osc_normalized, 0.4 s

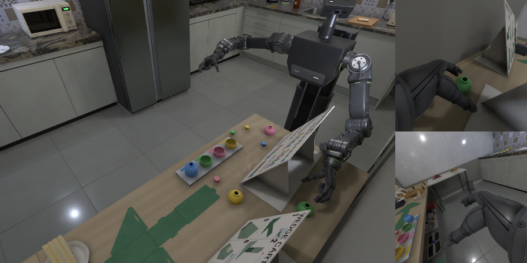R 506 -388 232, 59 60 -53, 71 -70 0, 81, tips 13 -11 103, 20 89 104, 5 90 105, -8 34 56, -18 33 50. L 699 362 69, 65 -40 -65, -53 -85 0, 78, tips 13 6 105, 20 -85 105, 6 -85 105, -8 -33 56, -18 -33 50. Base. Camera 1370 448 796, -52 -56 -65, -73 68 0

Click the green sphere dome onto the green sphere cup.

[0.000, 0.000, 0.000, 0.000, 0.000, 0.000, -1.00, 0.000, 0.000, 0.000, 0.000, 0.000, 0.000, 0.000, 0.000, 0.000, 0.000, 0.000, 0.000, 0.000, 0.000, 0.000, 0.077, 0.061, -0.056, -0.006, 0.014, 0.015, -0.95, 0.000, 0.000, 0.000, 0.000, 0.000, 0.000, 0.000, 0.000, 0.000, 0.000, 0.000, 0.000, 0.000, 0.000, 0.000, 0.000, 0.000, 0.000]
